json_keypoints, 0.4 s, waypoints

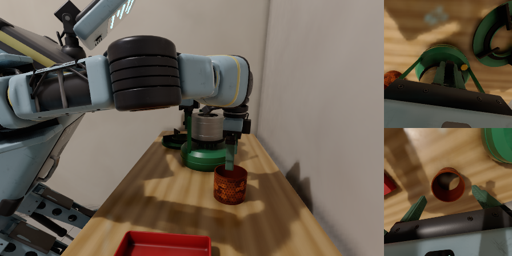R 589 -256 127, 0 -1 -100, 52 85 -1, 110. L 535 50 147, -1 0 -100, 52 86 0, 16. Base. Camera 334 -757 361, 25 93 -26, 97 -26 1
{"right": {"points": [590.0, -255.2, 246.6, 555.6, -311.4, 127.1, 623.4, -200.5, 126.2]}, "left": {"points": [535.8, 50.0, 267.0, 544.2, 65.4, 146.9, 525.7, 34.7, 147.0]}, "base": [0.0, 0.0, 0.000]}

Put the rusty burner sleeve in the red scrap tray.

{"right": {"points": [590.2, -255.1, 246.7, 555.8, -311.3, 127.2, 623.6, -200.3, 126.3]}, "left": {"points": [535.1, 50.3, 261.2, 540.1, 58.6, 141.1, 529.7, 41.4, 141.2]}}
